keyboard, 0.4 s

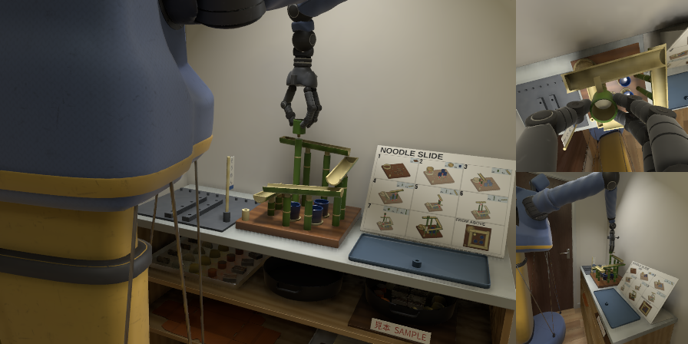R 146 200 1517, 0 100 0, 74 0 -67, 33, tips 0 -28 176, 15 27 178, -15 28 178. Base. Camera 1341, 1 24 97, 100 -3 0

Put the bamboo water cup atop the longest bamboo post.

> a1 f9 x15
